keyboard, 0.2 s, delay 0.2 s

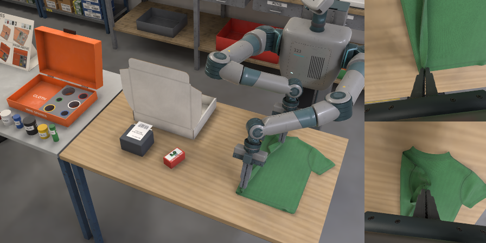R 413 1315 1351, -11 97 -20, 89 1 -45, 2. L 215 1343 1116, -16 94 -30, 89 0 -45, 4. Base. Camera 2183, -2 66 75, 100 3 0

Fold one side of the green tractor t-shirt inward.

R> d1 f15 s1 k1 x2 L> d1 f4 x4
